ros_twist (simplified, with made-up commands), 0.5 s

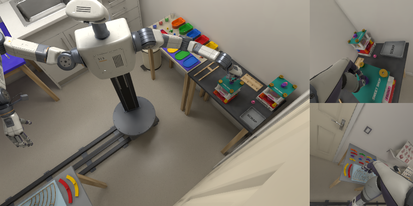R 389 -491 403, 0 0 -100, 100 0 0, 96, tips 15 -12 123, 21 106 124, 4 106 125, -13 107 122, -28 104 102. L 331 718 186, 1 1 -100, -29 -96 -1, 0, tips 14 -40 123, 17 -51 123, 7 -44 71, -10 -40 63, -21 -39 57. Base. Camera 891 60 1276, -46 9 -88, 30 95 -6

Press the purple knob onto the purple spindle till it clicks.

right_twist: {linear: {x: -0.003, y: -0.006, z: -0.003}, angular: {x: 0.00, y: 0.00, z: 0.00}}
right_gripper: {position: 0.096}
right_thumb: {thumb_x: 0.000, thumb_y: 0.000, thumb_z: 0.000}
right_index: {index_x: 0.000, index_y: 0.000, index_z: 0.000}
right_middle: {middle_x: 0.000, middle_y: 0.000, middle_z: 0.000}
right_ring: {ring_x: 0.000, ring_y: 0.000, ring_z: 0.000}
right_little: {little_x: 0.000, little_y: 0.000, little_z: 0.000}
left_twist: {linear: {x: -0.001, y: -0.001, z: -0.023}, angular: {x: 0.00, y: 0.00, z: 0.00}}
left_gripper: {position: 0.000}
left_thumb: {thumb_x: 0.000, thumb_y: 0.000, thumb_z: 0.000}
left_index: {index_x: 0.000, index_y: 0.000, index_z: 0.000}
left_middle: {middle_x: 0.000, middle_y: 0.000, middle_z: -0.008}
left_ring: {ring_x: 0.000, ring_y: -0.002, ring_z: -0.008}
left_little: {little_x: -0.001, little_y: -0.002, little_z: -0.005}
cmd_vel: {linear: {x: 0.000, y: 0.000}, angular: {z: 0.000}}
